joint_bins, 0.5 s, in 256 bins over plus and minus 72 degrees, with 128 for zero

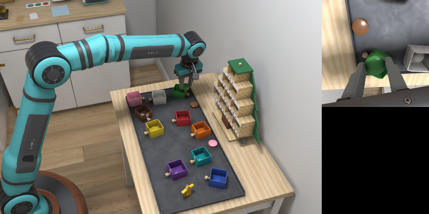R joints -18 20 85 9 75 -90, 801 280 101, -4 14 -99, -96 -28 0, 34. Camera 487 -849 1050, 13 72 -68, 98 -18 -1

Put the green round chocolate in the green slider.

126 129 131 131 122 132 72
